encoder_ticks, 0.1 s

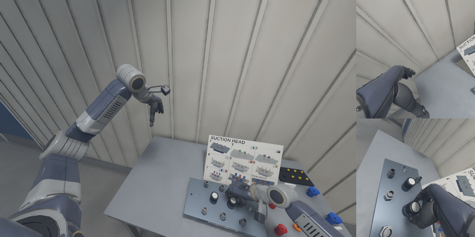R joints 67 55 -99 96 74 -53 -33, 451 -167 118, -1 0 -100, 53 85 0, 18, tips 15 24 124, 16 70 126, 6 45 63, -10 42 56, -22 41 51. L joints 44 89 -51 87 63 -99 32, 563 243 467, 0 0 -100, -100 0 0, 96, tips 15 12 123, 21 -106 124, 4 -106 125, -13 -107 122, -28 -104 102. Torso joints 734. Base. Camera 121 23 767, 82 21 -54, 25 -97 0
2814,2678,920,3135,2887,1443,1678,18,15,24,124,16,70,126,6,45,63,-10,42,56,-22,41,51,2545,3061,1465,3040,2760,926,2411,96,15,12,123,21,-106,124,4,-106,125,-13,-107,122,-28,-104,102,734,0,0,2048

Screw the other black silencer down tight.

2866,2615,888,3224,2610,1444,2027,3,18,43,119,18,48,120,6,45,63,-11,42,56,-21,41,51,2545,3061,1465,3041,2760,926,2412,96,15,12,123,21,-106,124,4,-106,125,-13,-107,122,-28,-104,102,734,0,0,2048
